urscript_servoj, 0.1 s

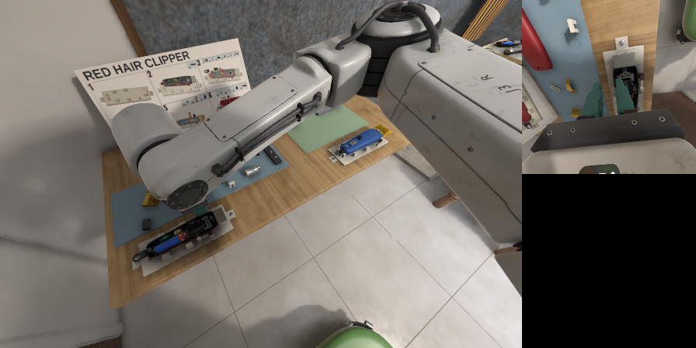R joints 26 92 -101 126 80 -80 9, 741 206 922, 8 0 -100, -100 -3 -8, 26. Torso joints 397. Base. Head -28 54. Camera 506 161 1308, 51 -27 -81, -47 -88 0
servoj([0.4589, 1.6042, -1.7698, 2.2013, 1.3969, -1.4042, 0.1567])
rq_move(186)
set_torso([0.397])
set_base([0.000, 0.000, 0.0000])
set_head([-0.4882, 0.9502])

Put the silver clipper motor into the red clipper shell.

servoj([0.5840, 1.6214, -1.7738, 2.1881, 1.4368, -1.3789, 0.0132])
rq_move(157)
set_base([0.000, 0.000, -0.0005])
